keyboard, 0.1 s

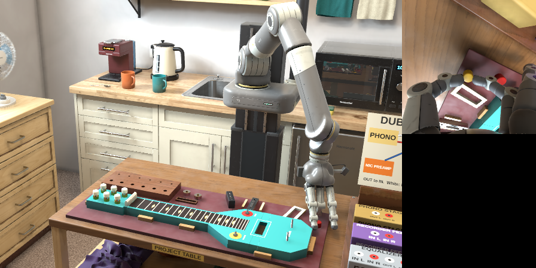R 388 782 1395, 0 100 -5, 6 -5 -100, 16, tips 0 -23 157, 30 118 162, 0 17 160, -30 116 165. Base. Camera 809, 1 35 94, 100 -2 0

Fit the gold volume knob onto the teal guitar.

> r2 x15 index 0 -2 2 ring 0 -1 1
